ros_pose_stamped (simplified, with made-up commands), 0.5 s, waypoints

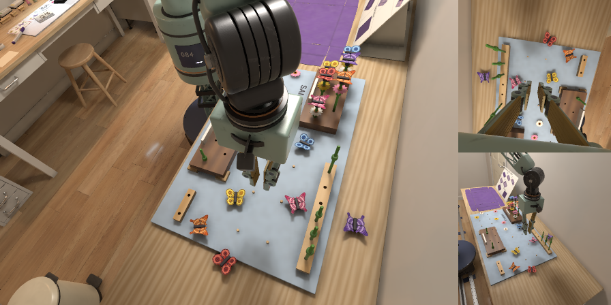R 836 324 1015, -2 -1 -100, -34 -94 2, 20. Base. Camera 1092 349 1531, -53 -17 -83, -7 99 -15
pose: {position: {x: 0.8355, y: 0.3238, z: 1.0153}, orientation: {x: 0.985, y: -0.170, z: -0.007, w: 0.008}}
gripper: {position: 0.0200}
base: {forward: 0.0000, left: 0.0000, turn_left: 0.000}

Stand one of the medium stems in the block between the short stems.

pose: {position: {x: 0.9117, y: 0.4260, z: 1.0204}, orientation: {x: 0.986, y: -0.169, z: 0.000, w: -0.001}}
base: {forward: -0.0001, left: 0.0000, turn_left: 0.000}
